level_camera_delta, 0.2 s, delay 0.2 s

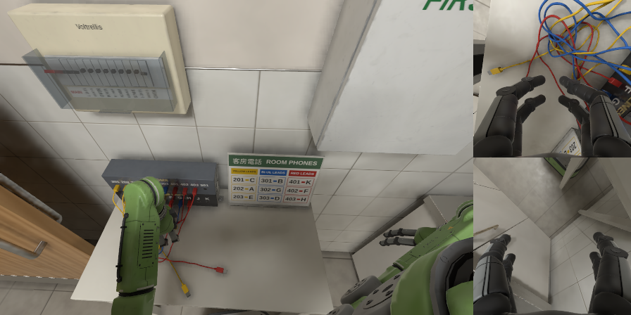R 534 671 191, 0 100 0, -72 0 69, 126, tips 18 -74 147, 18 74 147, -18 74 147, -18 -74 147. L -230 698 271, 1 100 0, -36 0 93, 21, tips 18 18 146, 18 -19 147, -18 -19 147, -18 19 147. Base. Camera 1651, 0 75 66, 100 0 0

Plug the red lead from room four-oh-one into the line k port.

R500500500 L571544448500548501501t500500500i500500500m500499500r500500500
